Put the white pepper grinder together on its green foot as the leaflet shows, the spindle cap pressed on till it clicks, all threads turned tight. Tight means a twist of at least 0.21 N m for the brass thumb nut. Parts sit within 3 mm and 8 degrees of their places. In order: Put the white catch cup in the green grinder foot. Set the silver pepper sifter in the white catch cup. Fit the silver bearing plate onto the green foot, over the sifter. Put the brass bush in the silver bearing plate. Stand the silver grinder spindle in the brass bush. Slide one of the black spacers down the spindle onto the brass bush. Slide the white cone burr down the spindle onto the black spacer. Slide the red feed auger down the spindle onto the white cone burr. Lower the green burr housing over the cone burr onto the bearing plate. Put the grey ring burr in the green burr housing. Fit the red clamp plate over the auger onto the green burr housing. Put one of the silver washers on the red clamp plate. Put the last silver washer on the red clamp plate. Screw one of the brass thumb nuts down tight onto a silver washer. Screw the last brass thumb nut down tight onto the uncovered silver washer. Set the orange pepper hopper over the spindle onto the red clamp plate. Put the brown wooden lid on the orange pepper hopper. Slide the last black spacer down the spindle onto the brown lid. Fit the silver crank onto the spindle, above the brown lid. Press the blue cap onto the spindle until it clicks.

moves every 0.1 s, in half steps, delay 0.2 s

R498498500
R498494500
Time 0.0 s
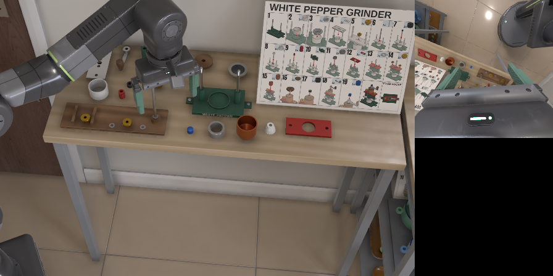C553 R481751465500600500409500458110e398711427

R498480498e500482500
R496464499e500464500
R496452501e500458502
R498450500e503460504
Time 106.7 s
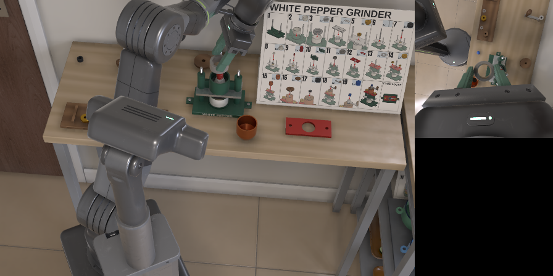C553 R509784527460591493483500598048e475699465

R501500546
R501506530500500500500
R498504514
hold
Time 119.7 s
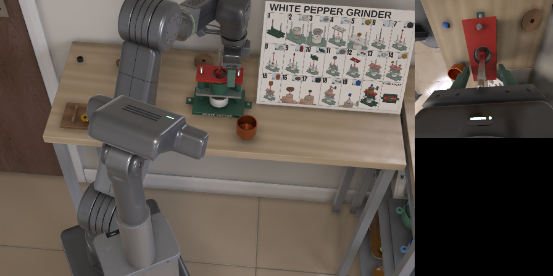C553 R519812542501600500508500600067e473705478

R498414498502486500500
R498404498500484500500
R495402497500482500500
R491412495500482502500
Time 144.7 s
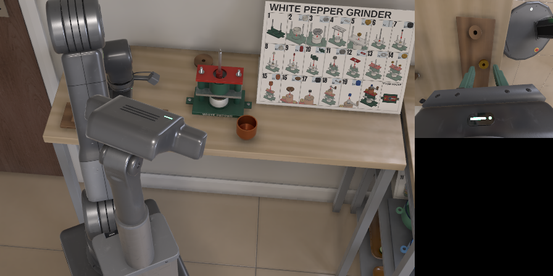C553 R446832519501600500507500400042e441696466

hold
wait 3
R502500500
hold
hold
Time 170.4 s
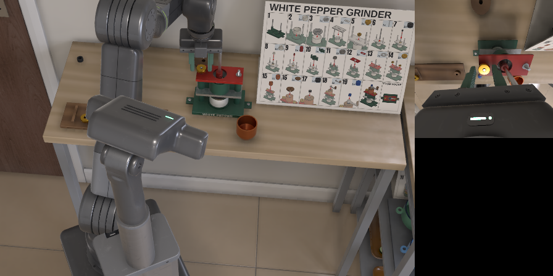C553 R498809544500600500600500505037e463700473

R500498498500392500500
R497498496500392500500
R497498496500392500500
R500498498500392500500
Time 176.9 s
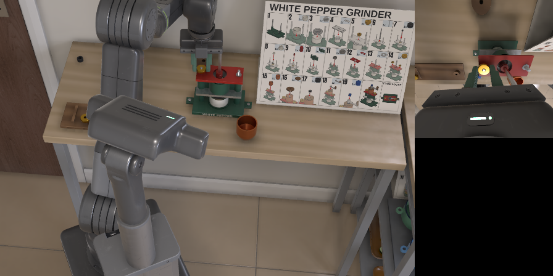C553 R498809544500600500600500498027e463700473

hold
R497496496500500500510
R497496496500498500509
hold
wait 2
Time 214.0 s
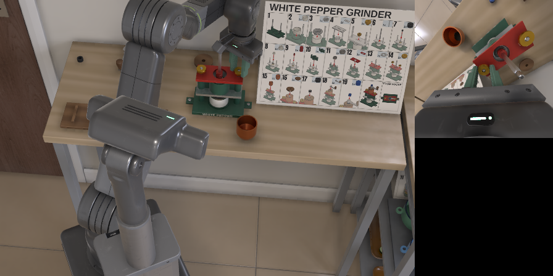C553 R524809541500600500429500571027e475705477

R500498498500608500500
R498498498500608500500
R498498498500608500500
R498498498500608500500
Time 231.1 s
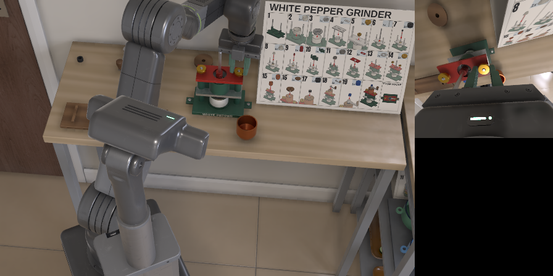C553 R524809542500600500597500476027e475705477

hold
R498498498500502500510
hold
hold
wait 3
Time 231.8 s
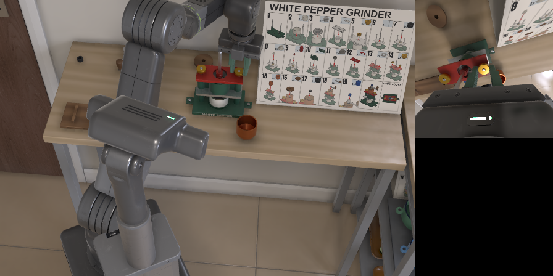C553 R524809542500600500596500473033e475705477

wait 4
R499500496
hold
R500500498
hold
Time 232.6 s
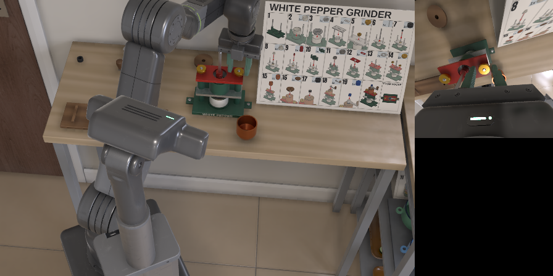C553 R524809542500600500596500473037e475705477

hold
R499492496
R499484494502498500500
R502478486502494500500
R506474471500490500500
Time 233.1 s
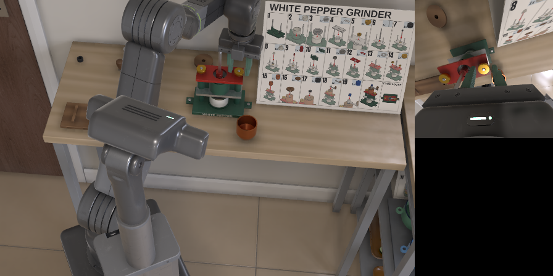C553 R524808541500600500596500473037e475705477

R511480452500484500500
R513492437500476500535
R515512429500470500500
R515532427500468500500
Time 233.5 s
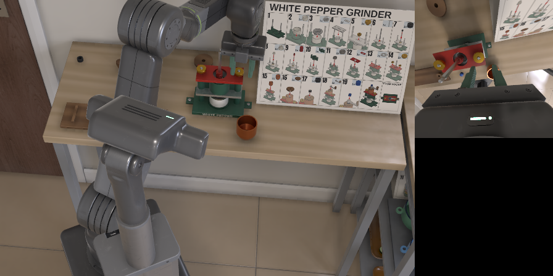C553 R526804534500600500599500483037e475701471

R514552433500468500500
R512562444500468500500
R508564458498470500500
R504560473500474498500
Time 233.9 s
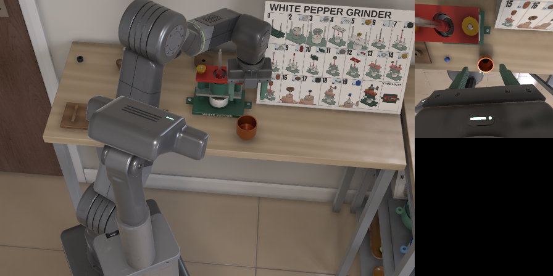C553 R529813518500600501600500508072e476699465

R502550486500482498500
R499534492500490500500
R499518496
R500504498500498500500
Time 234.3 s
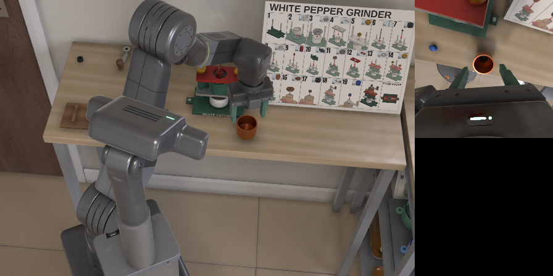C553 R530825513500600500597500525072e480702468

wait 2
R498498500
hold
R498498500
R498498500
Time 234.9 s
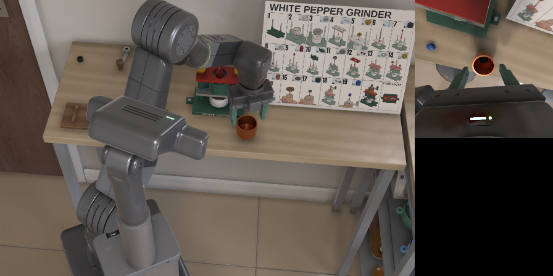C553 R530827513500600500596500527072e481703469

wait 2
R498506498500496500500
R498514498500492500500
R498526498500490500500
R498534498500490498500
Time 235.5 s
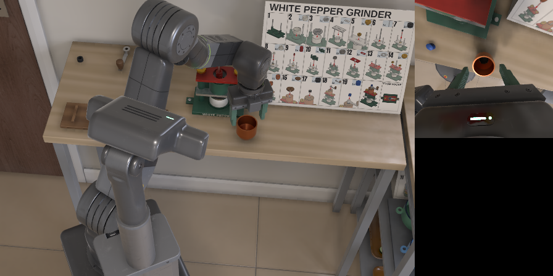C553 R530827514500600500596500528072e481703470

R498530498500492498500
R498520498
hold
hold
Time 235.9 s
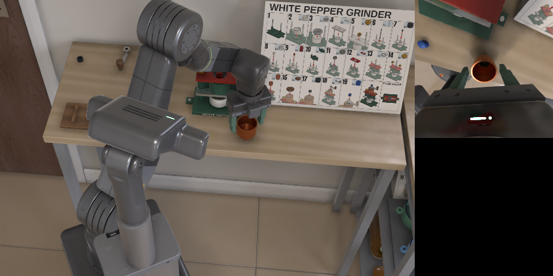C553 R530834513500600500594500535072e483706473

R500498498500500500460
R500500498500500500460
R498500500500500500460
hold
R498498498502500500460
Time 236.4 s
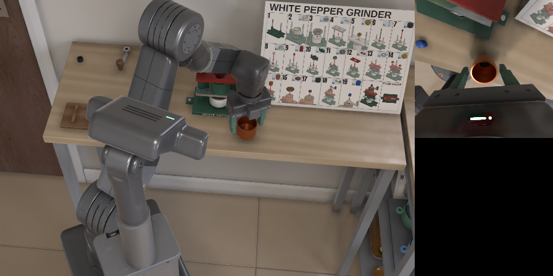C553 R530835513500600499594500535072e484706474

R500498498502500500490
R500498498500500500490
R500498498500500500490
hold
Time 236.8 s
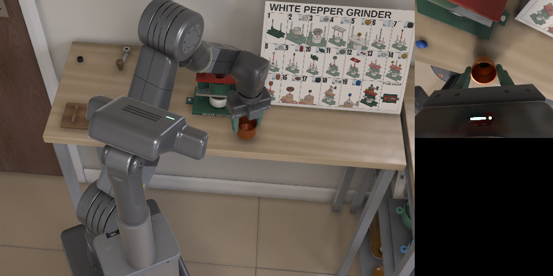C553 R530835513500600500594500535057e484706474

hold
R498498500
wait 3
R498490498
R498478498500496500500
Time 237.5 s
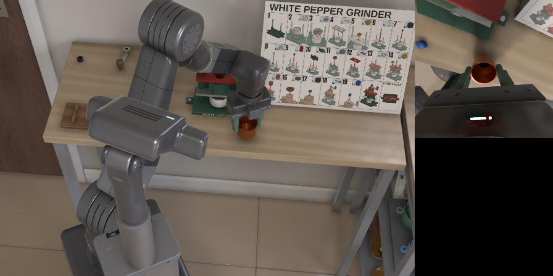C553 R530835514500600500594500535057e484706474

R496458503500490500500
R495436505500484500500
R490416512500476500500
R483406519500470500500
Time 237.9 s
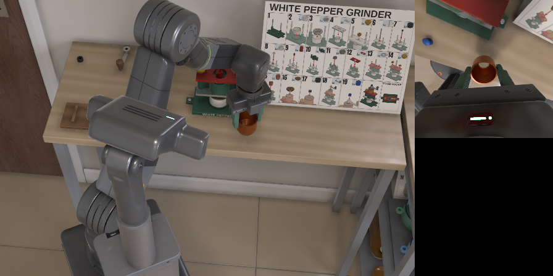C553 R530828514500600500592500540057e482704471

R480402527500468500500
R478402530498468500500
R477404532498466500500
R477404534500466500500
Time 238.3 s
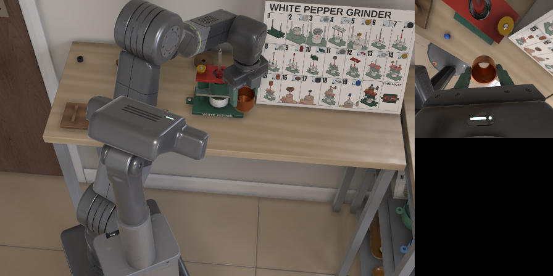C553 R526808519501600500580499560057e474698463

R473406536500466500500
R470412541500466502500
R463424550500468502500
R458436557500468500500
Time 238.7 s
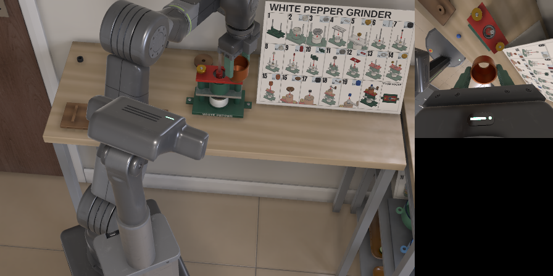C553 R521787527501600500562500579057e468695459

R460458555500470500500
R467482546500474500500
R480502529502480500500
R488510514502488500500
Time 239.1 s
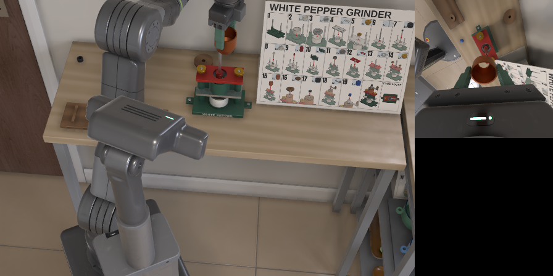C553 R513775540500600499541500591057e466696462

R494506503
R498500498500498500500
hold
hold
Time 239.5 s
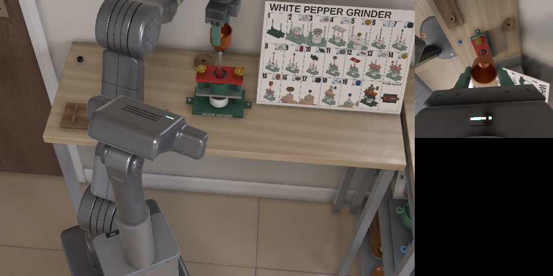C553 R511776543501600500534500594057e465697465

hold
hold
R499498496
hold
R499498496
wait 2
R499510496
R499524496
R499546496
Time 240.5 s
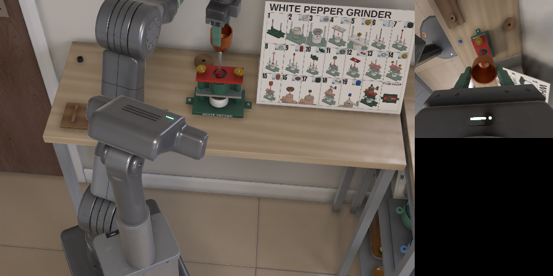C553 R511776543500600500534500594057e465697465

R498564498
R498572498
R498570498
R499564496
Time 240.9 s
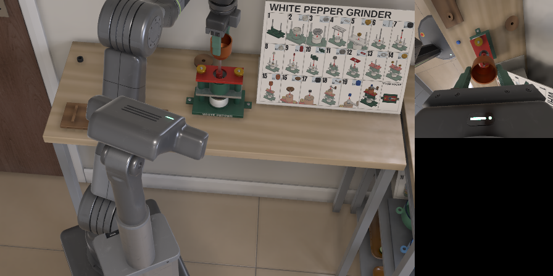C553 R511787543500600500534500594057e466698467

R499556496
R498538498
R498518498
R500506498
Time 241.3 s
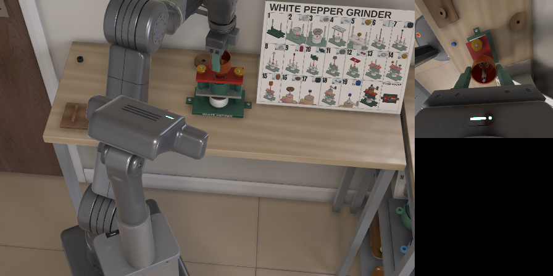C553 R511802542500600500534500594057e468700472

hold
hold
R500500498500500500510
hold
hold
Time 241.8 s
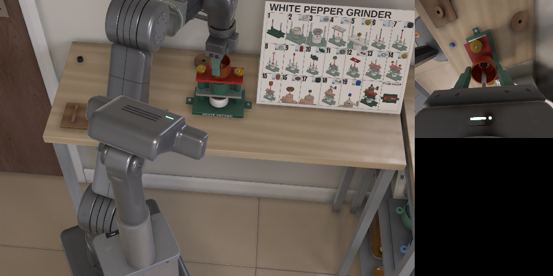C553 R511804543501600500534500594057e468701473

hold
hold
hold
hold
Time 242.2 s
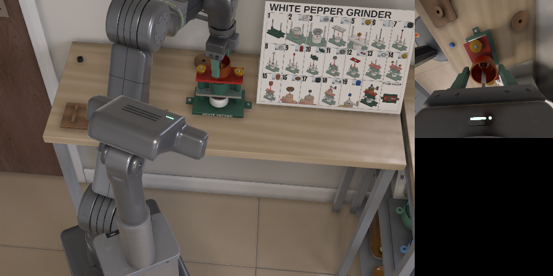C553 R511805543500600500534500594067e468701473

hold
R497490496
R497480496500498500500
R498462498500492498500
R496448501499484496500
R484440504499476496500
R474442514499472494506
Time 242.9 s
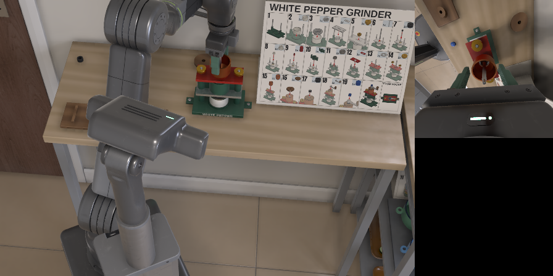C553 R511800543501600500531500595067e467700471

R466464529499468492500
R467492546499466492500
R473520563499466492500
R479536574501466494500
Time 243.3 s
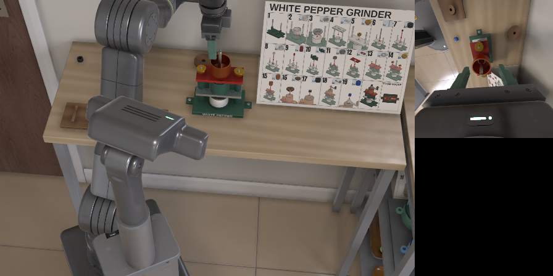C553 R507789545505600500514500599067e463698469

R484544579501466494500
R488546581503466491500
R488548581505468493500
R489550573503470493500
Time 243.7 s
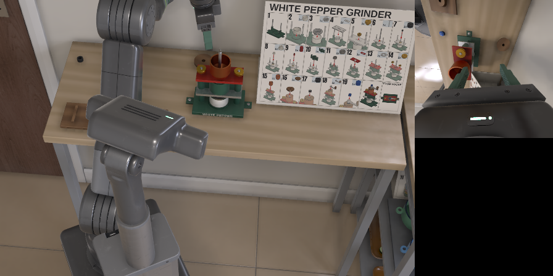C553 R502796563511599501484501599073e462705482

R491558558503476495500
R492568542504482497500
R497576523504490497500
R499582508502496498500
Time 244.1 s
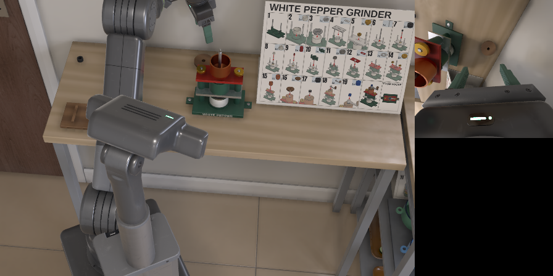C553 R500808579515599506462501593073e462716495

R498578500
R500572498
R499556496
R500538498
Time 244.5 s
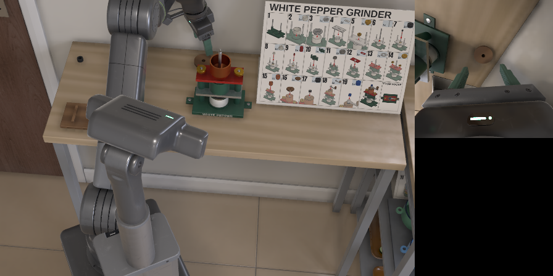C553 R499826583516598507458500591073e462723503

R499518496
hold
hold
hold
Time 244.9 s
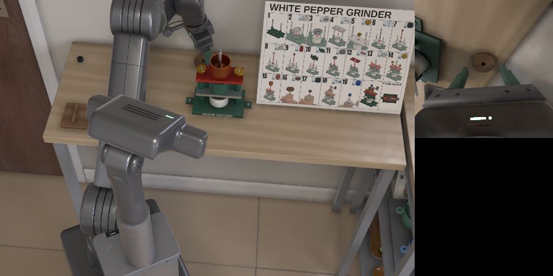C553 R499836583516598507458500591073e463727506

R498502498
R498510498
R500520498500498500500
R500524498
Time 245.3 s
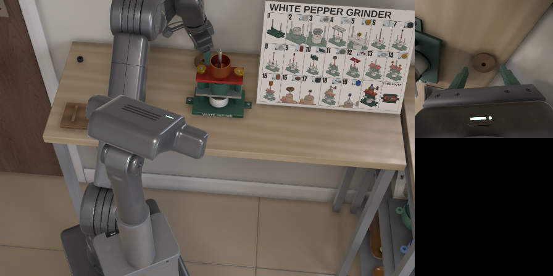C553 R499837583516598507458500591073e463727506

R500520498
R500512498
R500506498
hold
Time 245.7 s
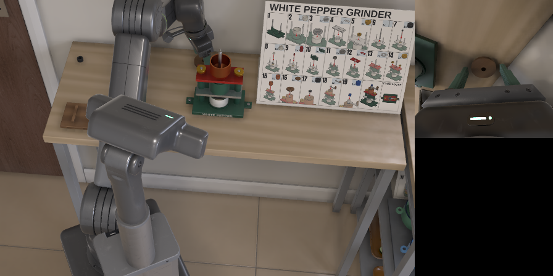C553 R499842583516598507457500590073e463730508

hold
R498498498502500500460
R498498498500500500460
R500496498500500500460
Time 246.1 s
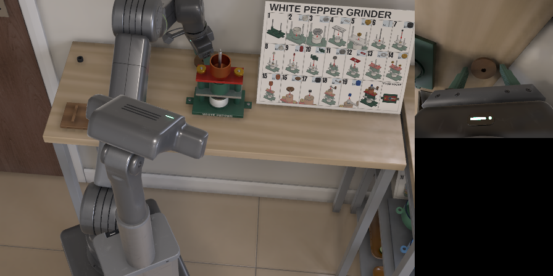C553 R499842583516598507457500590073e463730508

hold
R499498496
R499498496500500500460
R500498498500500500490
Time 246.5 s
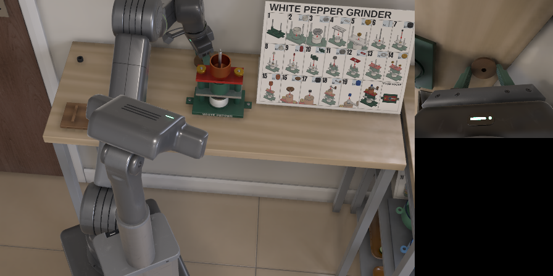C553 R499842583516598508457500590057e463730508

R500498498500500500490
R498498498500500500490
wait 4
R500490498
R499480496500498500500
R501462494500492500500
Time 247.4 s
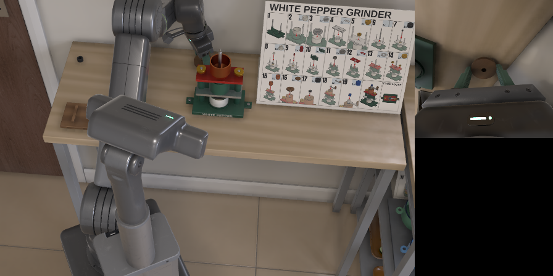C553 R499842583516598507457500590057e463730508

R502444490500488500500
R503426481500482500500
R506414475500478500500
R509410466500476500500
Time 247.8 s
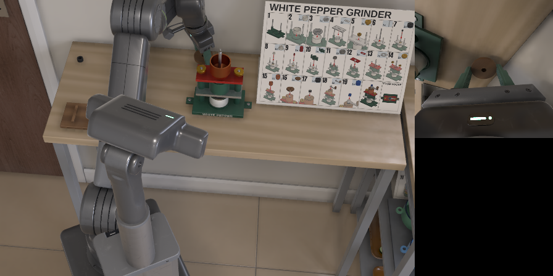C553 R500835582515598508452500588057e463726505

R512410460500474500500
R512410458500474500500
R512410458500474500500
R513412455498474500500
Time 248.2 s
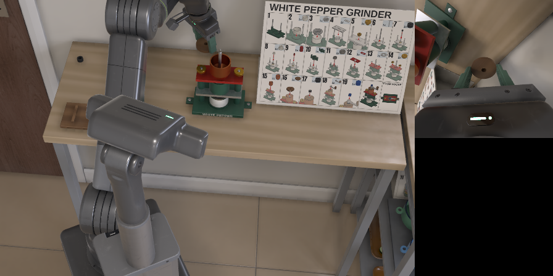C553 R501818576514598511439500579057e463714493

R513414451498474500500
R514422445500474500500
R519430438500472500500
R522444430500472500500
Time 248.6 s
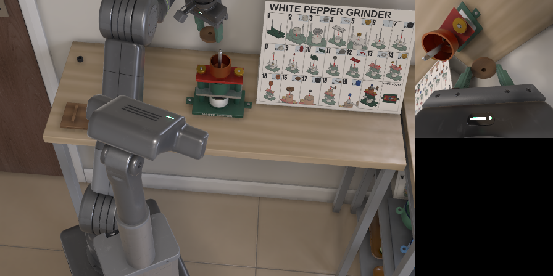C553 R504796566511598514422500563057e463704479

R521456426500474500500
R518474432498478500500
R514490447498482500500
R509504466500486498500
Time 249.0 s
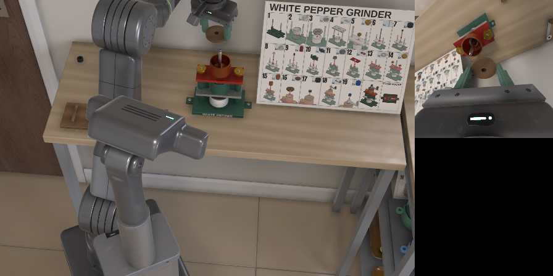C553 R508784553508598516412499547057e463696464

R503512481500490498500
hold
R500502498
hold
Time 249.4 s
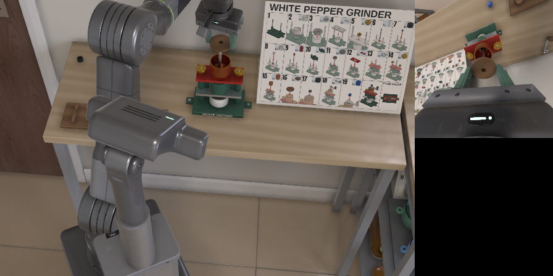C553 R511784543506598516406500534057e463694458

hold
R498502498
R498508498
R498514498
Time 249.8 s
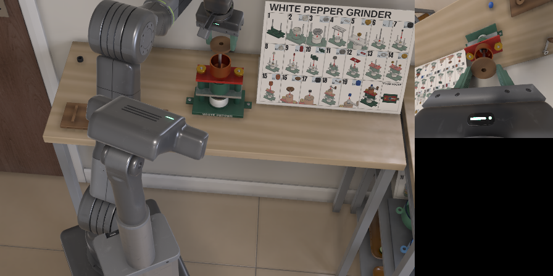C553 R511784543506598516406500534057e463694459

R497518496500500502500
R497524496
R500530498502500500500
R498538498
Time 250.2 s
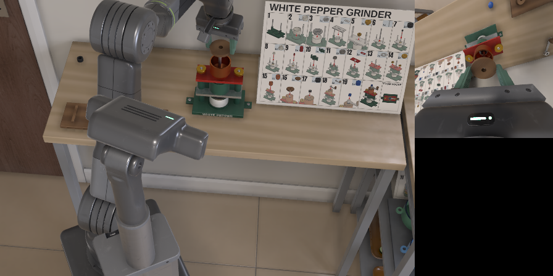C553 R511788543505599516406499534057e464694460

R498544498
R498534498
R500520498
hold
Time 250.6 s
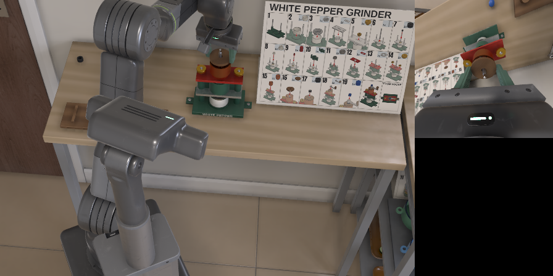C553 R511797543506598517406500534057e465696463

hold
hold
R498500498500500500512
hold
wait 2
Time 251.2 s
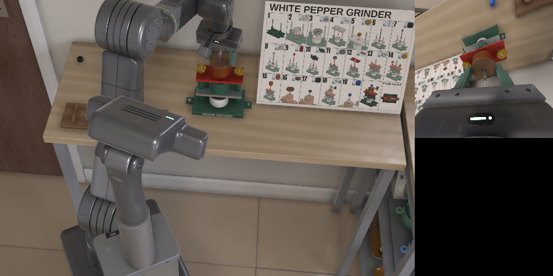C553 R511799543506598517406500534057e465696464

hold
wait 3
R500488498
R500478498
R497458496498498500500
